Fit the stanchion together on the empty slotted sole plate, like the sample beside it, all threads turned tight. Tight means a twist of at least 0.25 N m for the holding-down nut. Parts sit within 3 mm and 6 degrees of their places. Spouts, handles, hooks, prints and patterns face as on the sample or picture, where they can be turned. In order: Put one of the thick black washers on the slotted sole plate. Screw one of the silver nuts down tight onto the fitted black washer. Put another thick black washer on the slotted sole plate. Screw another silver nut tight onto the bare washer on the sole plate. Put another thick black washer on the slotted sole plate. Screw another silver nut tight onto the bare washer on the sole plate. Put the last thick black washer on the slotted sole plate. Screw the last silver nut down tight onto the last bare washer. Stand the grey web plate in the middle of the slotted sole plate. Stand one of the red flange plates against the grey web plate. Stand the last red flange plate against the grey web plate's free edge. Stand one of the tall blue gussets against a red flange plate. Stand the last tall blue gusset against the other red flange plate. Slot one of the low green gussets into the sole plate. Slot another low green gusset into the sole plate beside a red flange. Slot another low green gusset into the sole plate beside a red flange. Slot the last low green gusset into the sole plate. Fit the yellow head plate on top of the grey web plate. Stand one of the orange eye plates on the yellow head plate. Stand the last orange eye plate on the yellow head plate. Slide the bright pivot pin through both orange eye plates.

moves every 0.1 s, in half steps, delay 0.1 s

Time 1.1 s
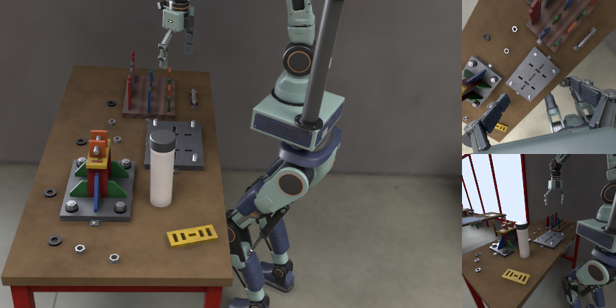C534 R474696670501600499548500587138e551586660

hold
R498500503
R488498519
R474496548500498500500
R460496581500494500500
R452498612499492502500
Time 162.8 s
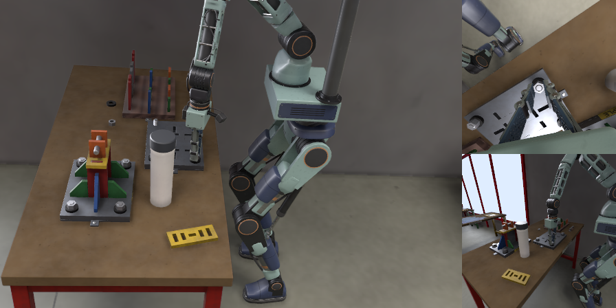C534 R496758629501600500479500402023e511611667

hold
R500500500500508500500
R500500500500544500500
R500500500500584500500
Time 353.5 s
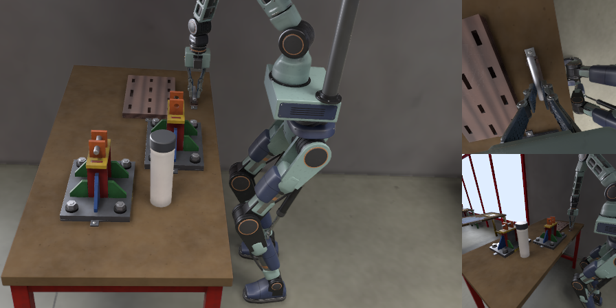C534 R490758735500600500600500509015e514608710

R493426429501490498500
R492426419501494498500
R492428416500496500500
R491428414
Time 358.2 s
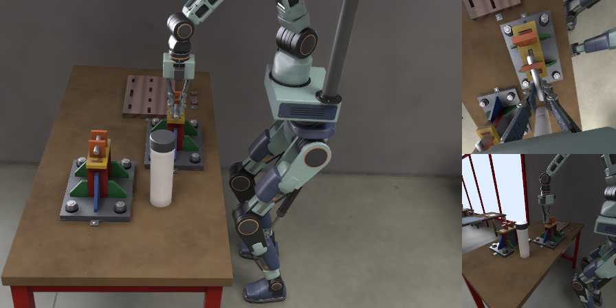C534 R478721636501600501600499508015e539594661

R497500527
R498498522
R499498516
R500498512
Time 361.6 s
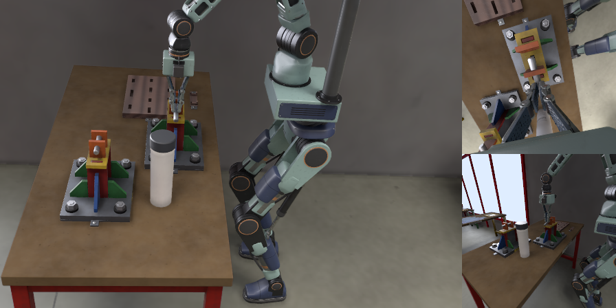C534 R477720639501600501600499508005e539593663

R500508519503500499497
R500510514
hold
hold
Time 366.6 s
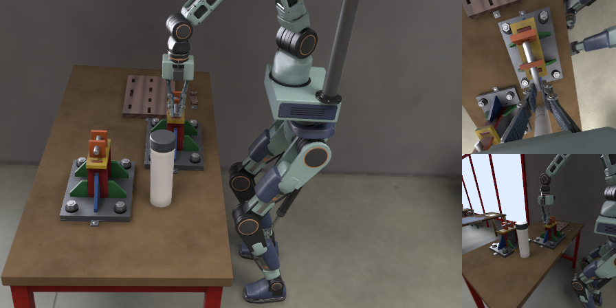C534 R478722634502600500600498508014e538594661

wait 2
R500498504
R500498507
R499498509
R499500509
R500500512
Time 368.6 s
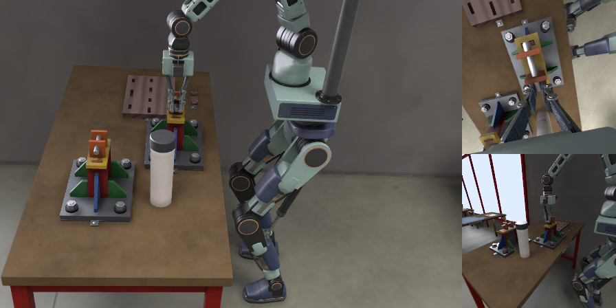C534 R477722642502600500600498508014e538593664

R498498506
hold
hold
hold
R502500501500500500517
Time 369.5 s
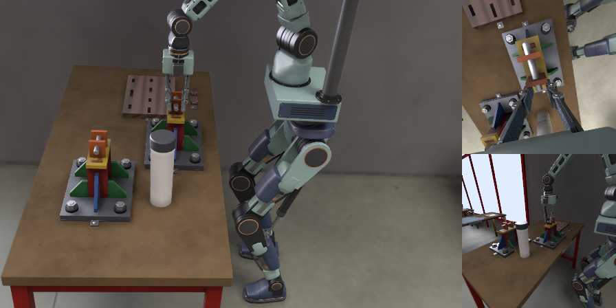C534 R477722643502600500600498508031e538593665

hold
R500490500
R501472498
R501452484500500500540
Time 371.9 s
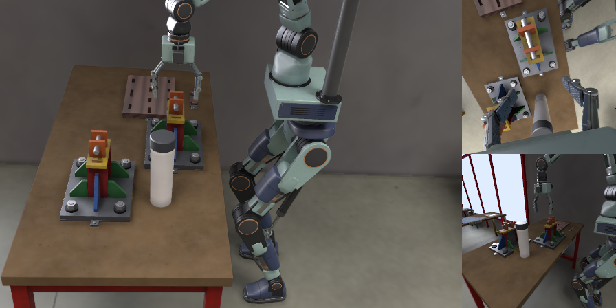C534 R477704626501600500600499508110e544591663

done
